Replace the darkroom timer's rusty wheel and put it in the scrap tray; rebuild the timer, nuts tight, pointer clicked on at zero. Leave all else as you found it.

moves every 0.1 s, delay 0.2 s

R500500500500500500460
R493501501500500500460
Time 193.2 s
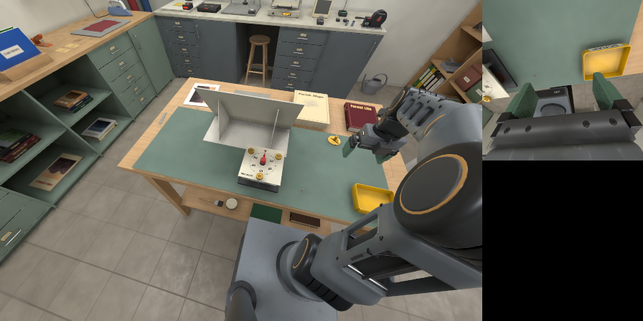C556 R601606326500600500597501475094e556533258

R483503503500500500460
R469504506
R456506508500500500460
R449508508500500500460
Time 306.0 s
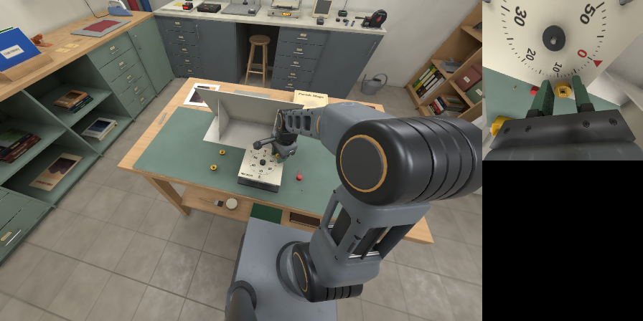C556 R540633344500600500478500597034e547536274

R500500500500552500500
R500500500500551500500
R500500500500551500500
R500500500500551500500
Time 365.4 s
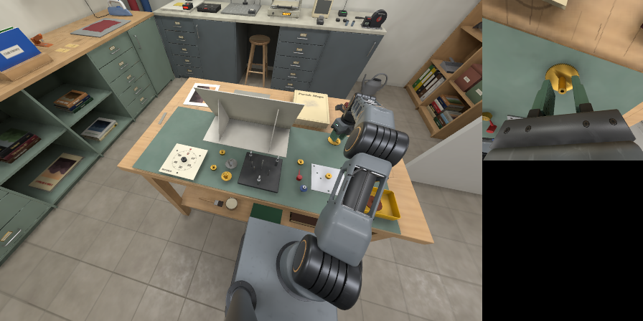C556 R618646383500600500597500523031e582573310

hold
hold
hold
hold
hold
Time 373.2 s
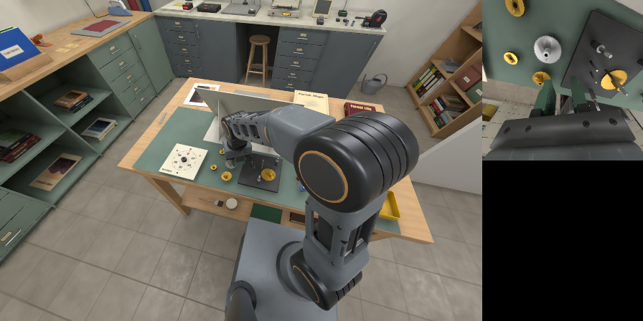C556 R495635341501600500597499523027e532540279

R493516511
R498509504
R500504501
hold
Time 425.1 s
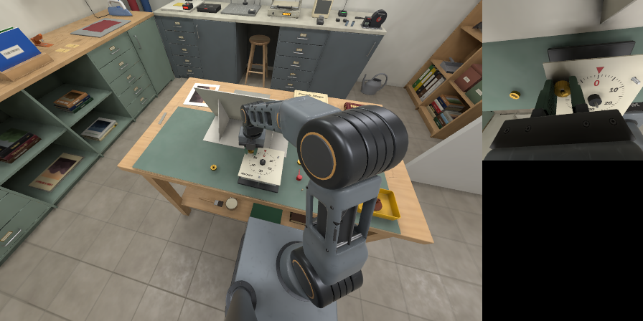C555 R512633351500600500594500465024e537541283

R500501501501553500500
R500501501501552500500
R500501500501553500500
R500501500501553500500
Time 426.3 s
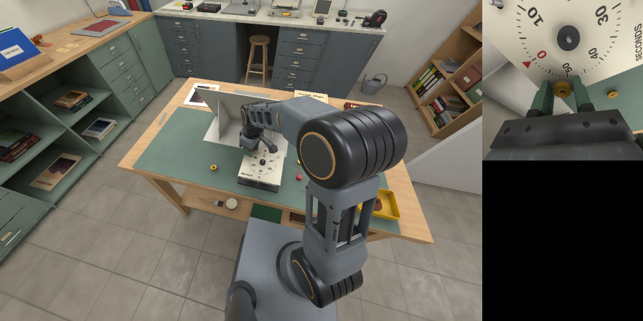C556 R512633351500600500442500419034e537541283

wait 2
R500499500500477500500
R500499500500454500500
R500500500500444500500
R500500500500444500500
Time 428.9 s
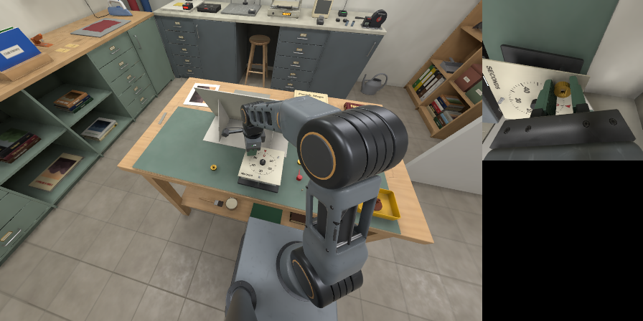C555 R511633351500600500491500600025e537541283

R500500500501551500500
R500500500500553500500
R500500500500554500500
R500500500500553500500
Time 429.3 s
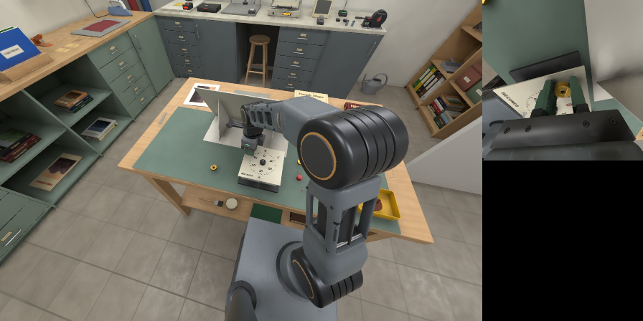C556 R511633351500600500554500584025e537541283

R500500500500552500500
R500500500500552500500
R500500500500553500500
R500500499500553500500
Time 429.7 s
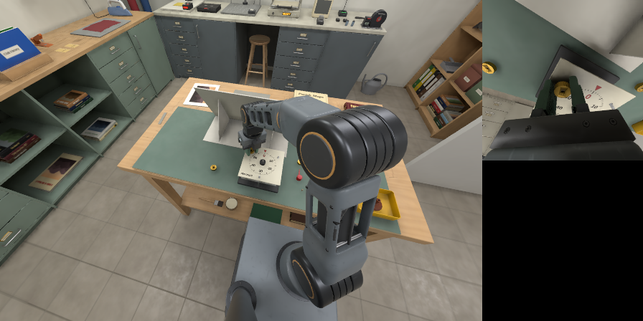C556 R511633352500600500595500531025e537541283

R500500499501552500500
R500500499501552500500
R499500500500552500500
R499500500500552501500
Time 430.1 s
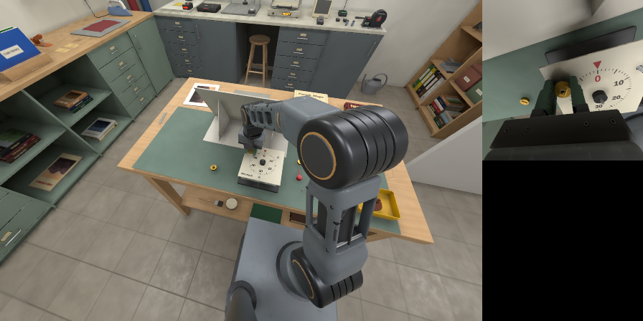C556 R512633351500600500590500456025e537541283

R499500500500553501500
R499500500500552500500
R499500500500552500500
R499500500501553500500
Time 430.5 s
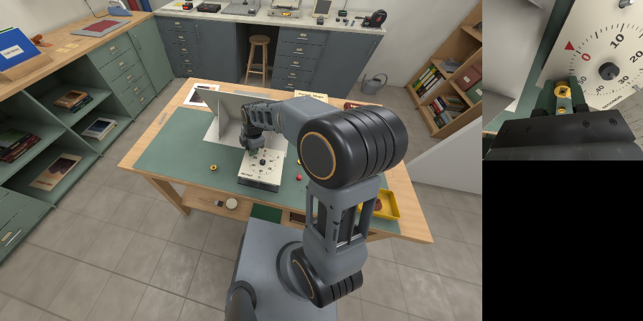C555 R512633351500600500524500403025e537541283

R499500500501552500500
R499500500501548500510
R500500500500532500509
hold
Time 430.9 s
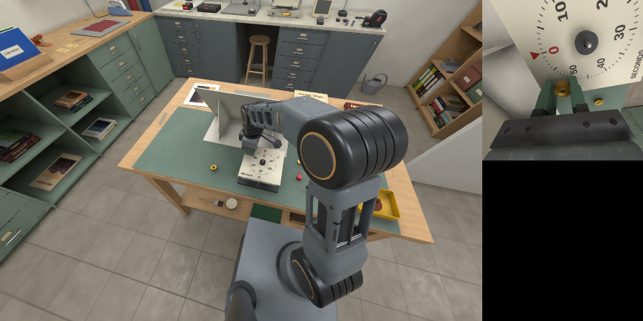C556 R512633351500600500451500413024e537541283

R500500500500502500500
hold
hold
hold
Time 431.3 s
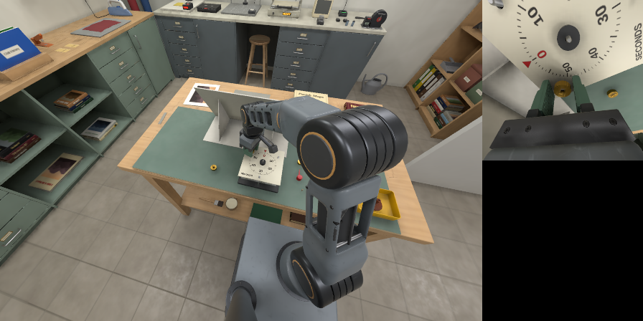C556 R512633351500600500442500419034e537541283

hold
R500500500500477500500
R500500500500454500500
R500499500500445500500
R500499500500444500500
R500500500499444500500
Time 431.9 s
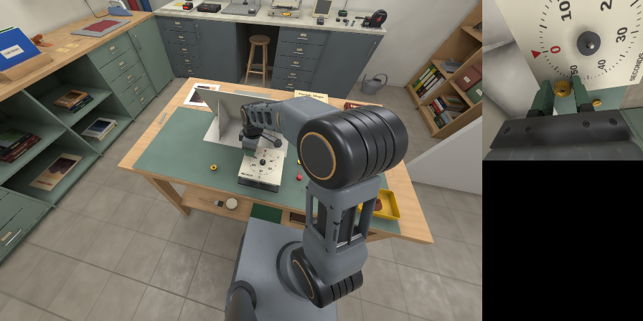C556 R512633351500600500491500400034e537541283

R500500500499444500500
R500500500500444500500
R500500500500443500500
R500500500500444500500
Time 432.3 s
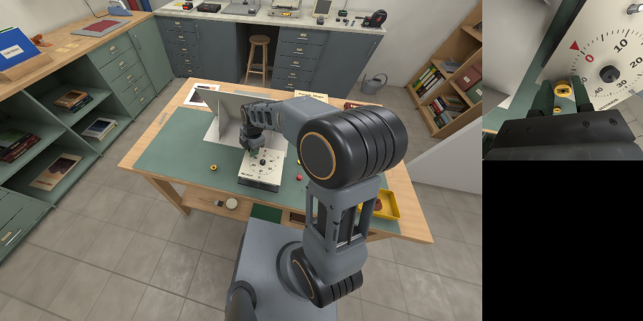C556 R511633351500600500567500426034e537541283

R500500500500444500500
R501500500500444500500
R500500500500444499500
R500500500500444499500
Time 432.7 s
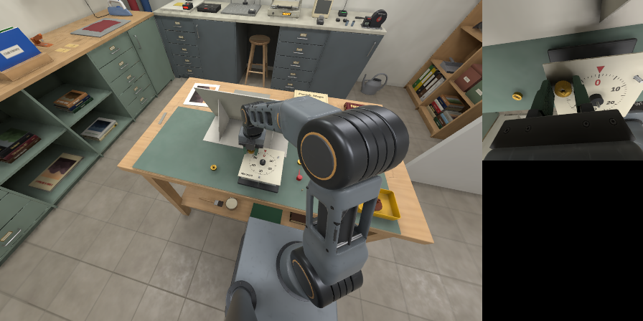C555 R512633351500600500600500500034e537541283

R500500500499444500500
R501500500499444500500
R500500500500444500500
R500500500500444500500
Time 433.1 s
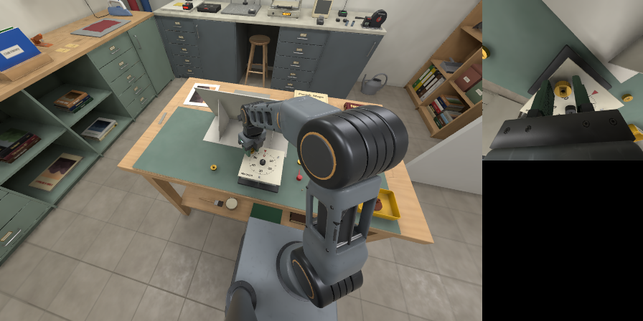C556 R512633351500600500568500574034e537541283

R500500500500446500487
R500500500500459500500
R500500500500474500500
R500500500500488500500
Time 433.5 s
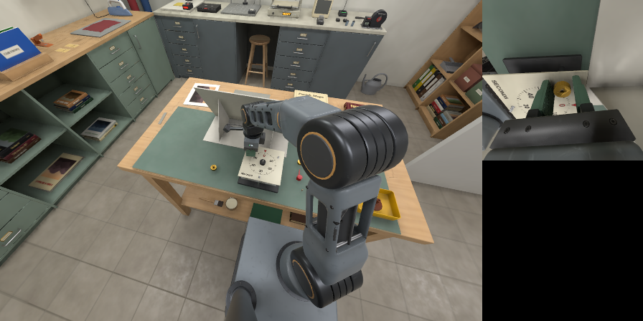C556 R512633351500600500500500600034e537541283

R500500500500500500500
R500500500500521500500
R500500500500541500500
R500500500500551500500
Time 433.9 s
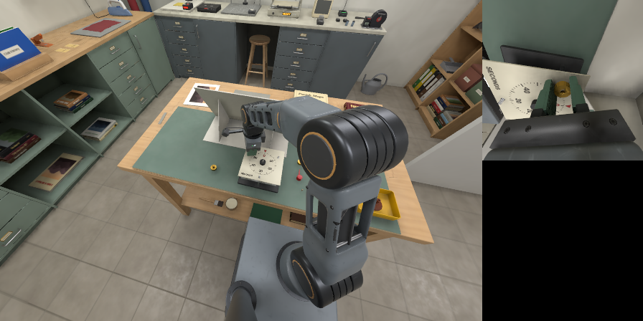C556 R512633351500600500502500600025e537541283

R500500500500552500500
R500500500500552500500
R500500500500553500500
R500500500500553500500
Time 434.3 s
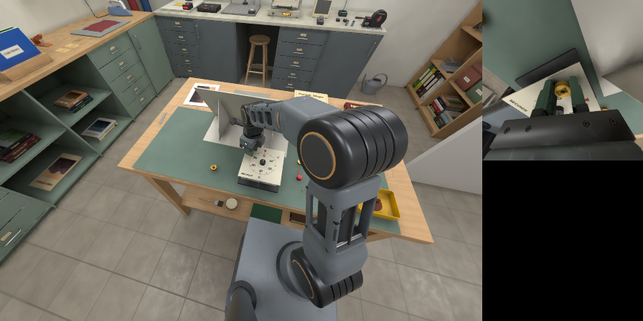C556 R512633351500600500570500572025e537541283

R500500500501552500500
R500500500501552500500
R500500500500552500500
R500500500500552500500
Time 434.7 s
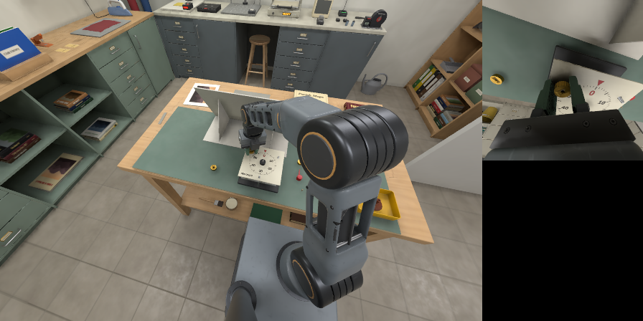C556 R512633352500600500600500502025e537541283

R500500500500553500500
R499500500500553500500
R499500500500552500500
R499500500500552500500
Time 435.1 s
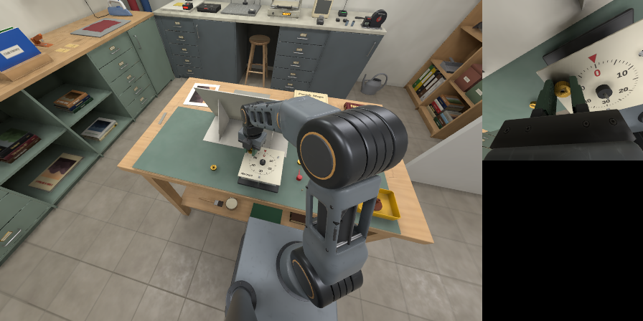C555 R512633351500600500573500432025e537541283

R500500500501552501500
R500500500501553500500
R500500500501553500500
R500500500501553500500
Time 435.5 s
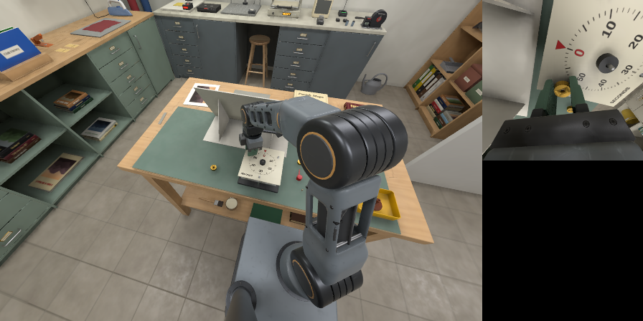C556 R512633351500600500505500400024e537541283

R500500500501549500510
R500500500500531500500
R500500500500512500500
hold
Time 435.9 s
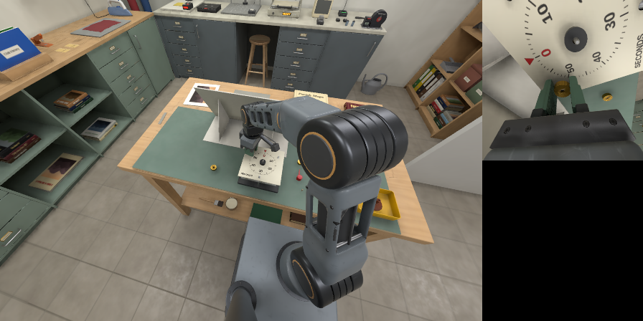C556 R512633351500600500444500417030e537541283

hold
hold
hold
R500500500500477500500
R500500500500454500500
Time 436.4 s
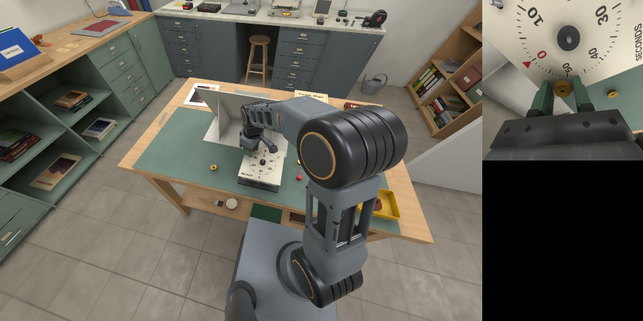C556 R512633351500600500442500419034e537541283

R500500500500445500500
R500500500500444500500
R500500500500443500500
R500500500500444500500
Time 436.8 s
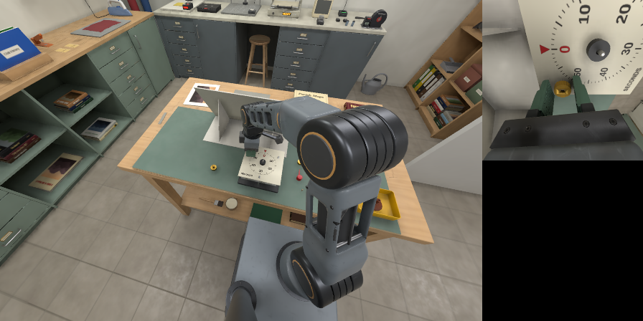C556 R512633351500600500512500401034e537541283

R500499500500444500500
R500499500499444500500
R500500500499444499500
R500501500500444500500
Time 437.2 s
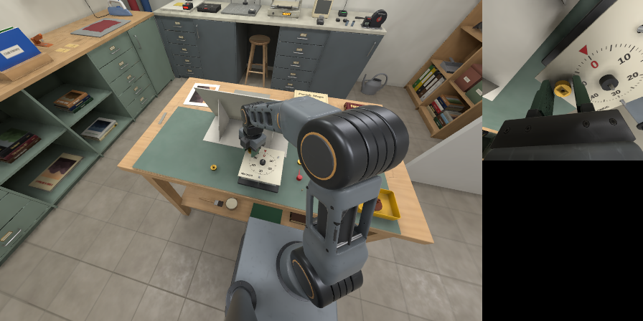C555 R511633351500600500581500442034e537541283

R500500500500443500500
R501499500500444500500
R500500500500444500500
R500500500500444500500
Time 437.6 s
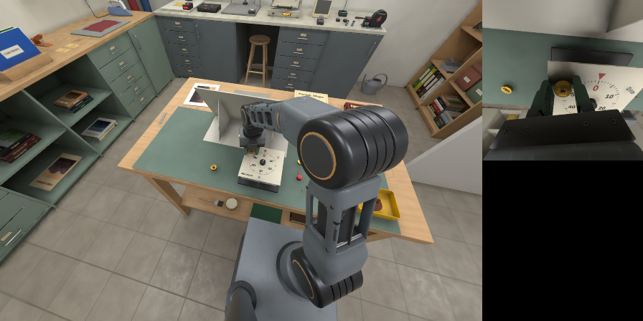C556 R512633351500600500598500521034e537541283

R500500500500444499500
R500500500500444499500
R500500500500444500500
R500500500499446500486
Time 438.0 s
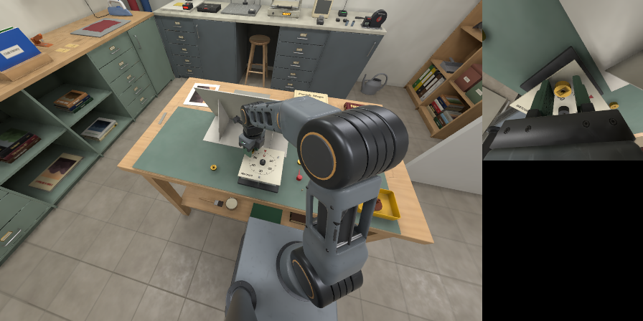C556 R511633351500600500551500586034e537541283

R500500500500459500500
R500500500500474500500
R501500500500488500500
R500500500500500500500
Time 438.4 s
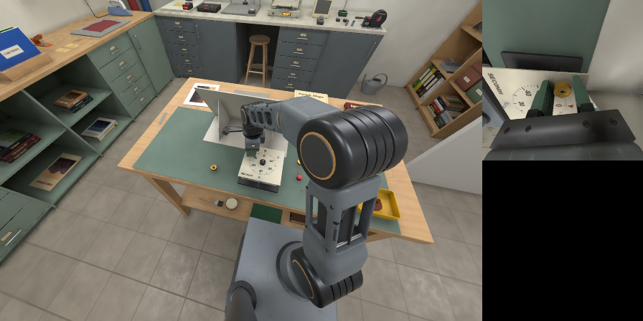C556 R511633351500600500492500600034e537541283

R500500500500521500500
R500500500500541500500
R500500500500551500500
R500500500500552500500
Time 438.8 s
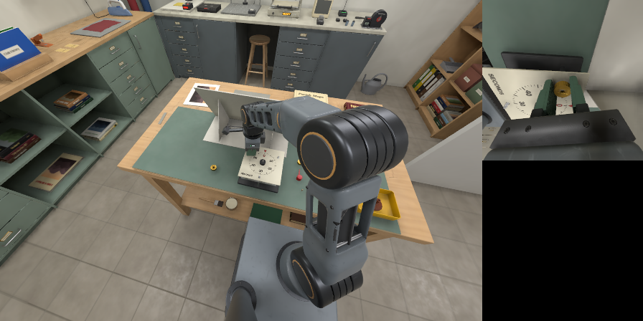C556 R512633351500600500519500598025e537541283

R500500500500552500500
R500500500500553500500
R500500500501553500500
R500500500501552500500
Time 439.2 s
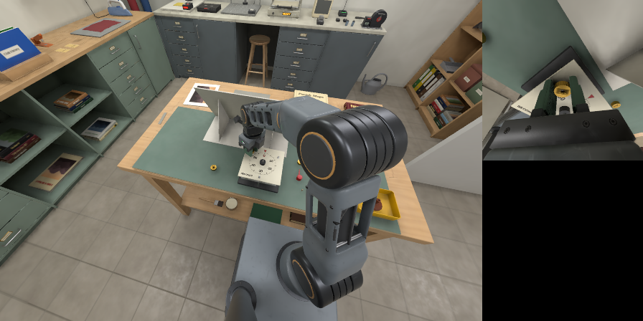C556 R512633351500600500576500565025e537541283

R500500500500552500500
R500500500500552500500
R500500500500553500500
R500500500500552500500
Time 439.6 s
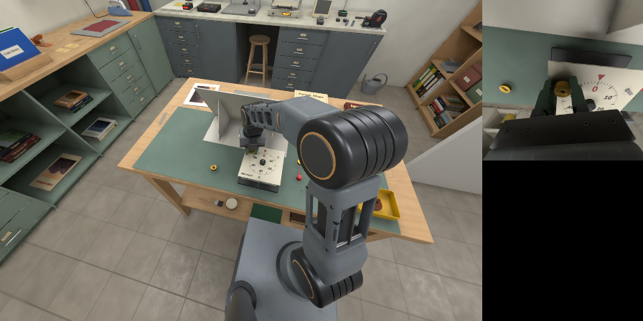C556 R512633351500600500600500493025e537541283

R499500500500552500500
R499500500501552500500
R499500500501553500500
R499500500501553501500
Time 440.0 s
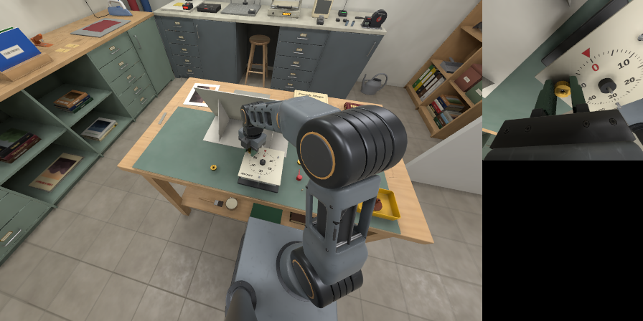C556 R512633351500600500559500419025e537541283

R499500500500553501500
R500500500500552500500
R500500500500552500500
R500500500501549500510
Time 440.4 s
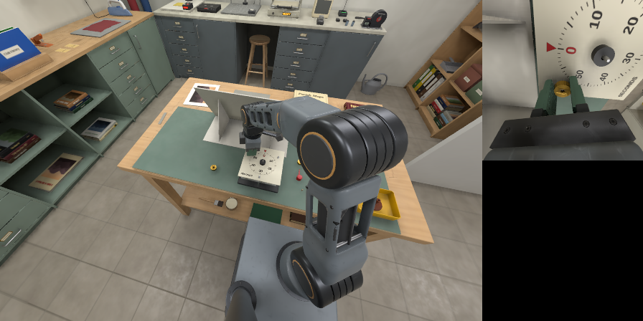C556 R512633351500600500485500401025e537541283

R500500500501532500509
hold
hold
R500500500500500500500
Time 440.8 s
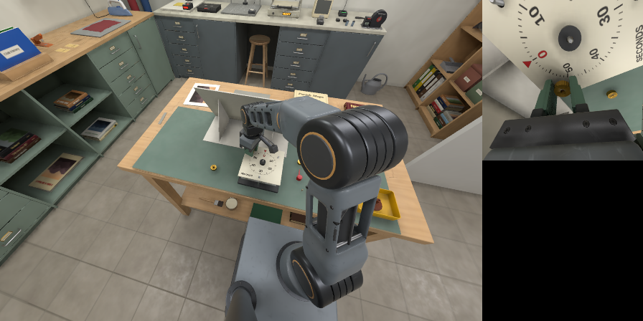C556 R512633351500600500442500419033e537541283

hold
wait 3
R500500500500477500500
R500500500499454500500
R500500500499444500500
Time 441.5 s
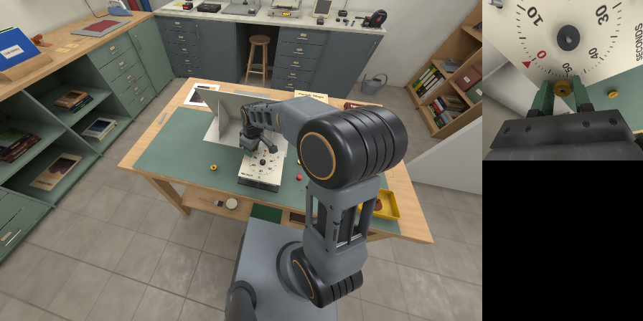C556 R512633351500600500452500412034e537541283

R500500500500444500500
R500500500500444500500
R500500500500444500500
R500500500500444500500
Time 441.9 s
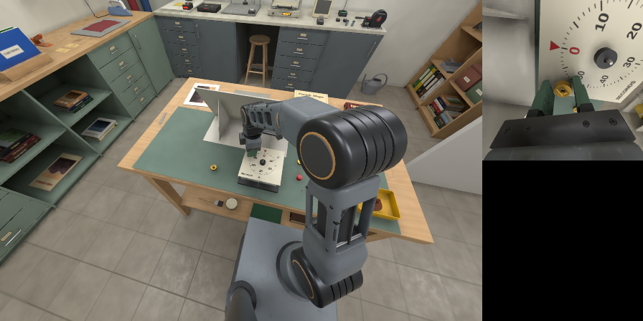C555 R511633351500600500532500405034e537541283

R501499500500444500500
R500499500500443500500
R500500500499444500500
R500500500499444499500
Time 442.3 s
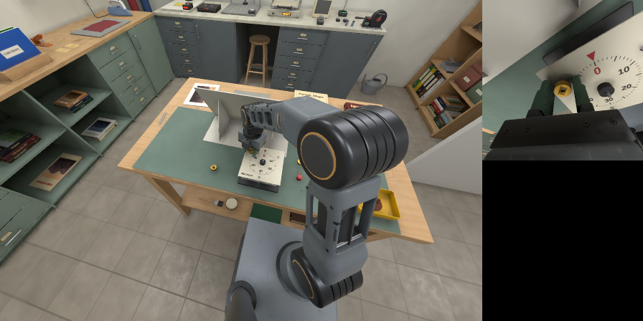C556 R512633351500600500592500460034e537541283

R500500500500444499500
R500500500500444500500
R500500500500444500500
R501500500500444500500
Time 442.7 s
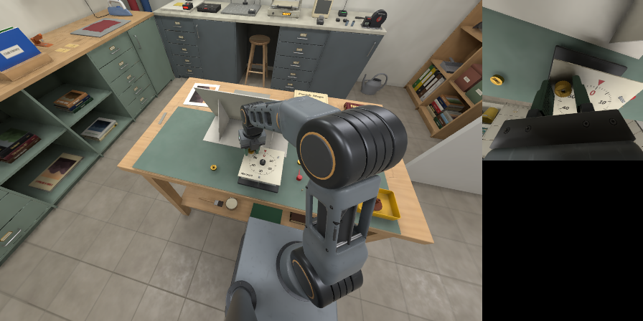C555 R511633351500600500592500540034e537541283

R500500500500444500500
R500500500500444500500
R500500500500446500487
R500500500500459499500
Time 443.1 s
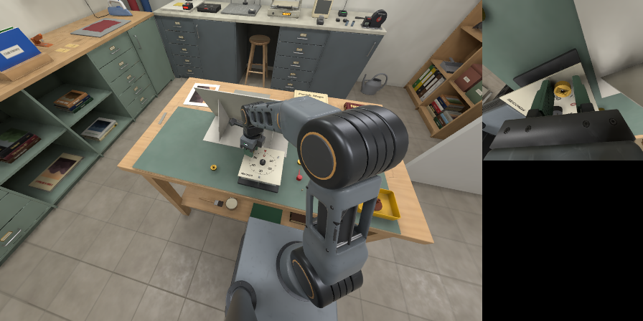C556 R511633351500600500532500595034e537541283

R500500500500474499500
R500500500500488500500
R500500500500500500500
R500500500500521500500
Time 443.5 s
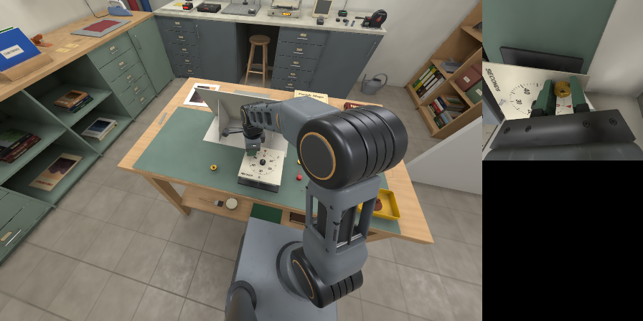C555 R511633351500600500489500599025e537541283

R500500500500541500500
R500500500500551500500
R500500500500552500500
R500500500500552501500
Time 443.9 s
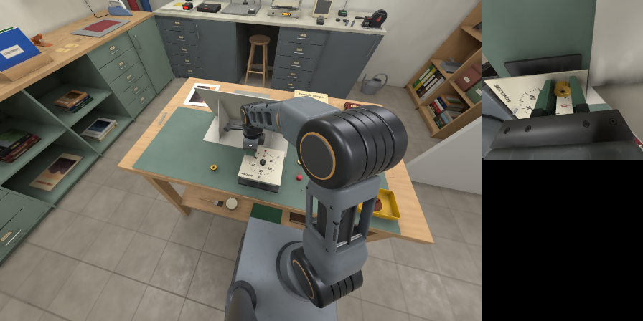C556 R511633351500600500538500593025e537541283

R500500500501552501500
R500500500500553500500
R500500500500553500500
R500500500500552500500
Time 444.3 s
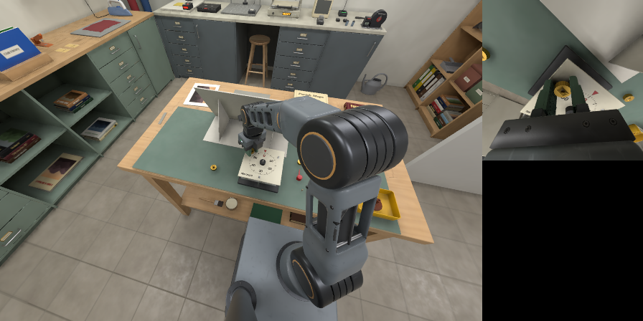C556 R512633352500600500592500540025e537541283

R500500500500552500500
R500500500500553500500
R499500500500553500500
R499500500501552500500
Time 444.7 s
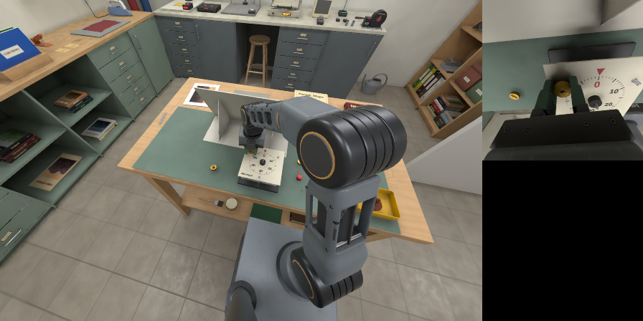C556 R512633352500600500593500464025e537541283

R499500500501552500500
R499500500501552500500
R499500500500552501500
R499500500501552501500
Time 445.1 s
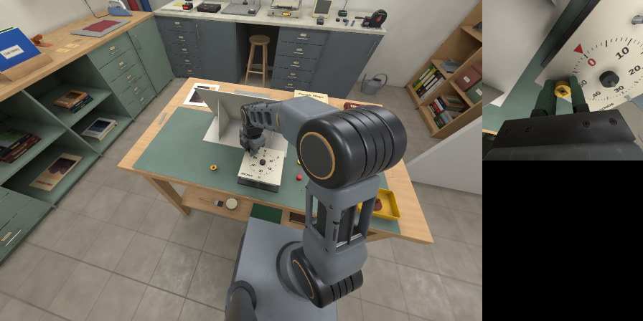C556 R512633351501600500542500409025e537541283

R499500500501553500500
R499500500500553500500
R499500500500549500510
R499500501501531500509
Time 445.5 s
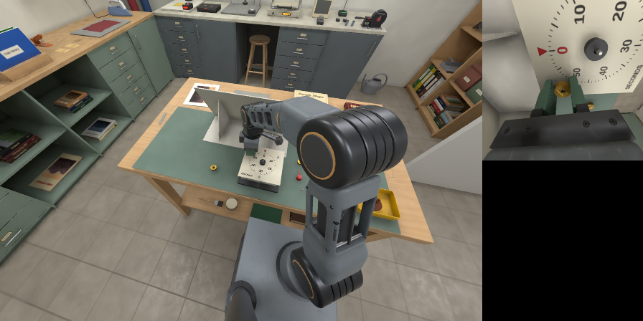C555 R512633351500600500467500406025e537541283

R499500501501512500500
hold
hold
hold
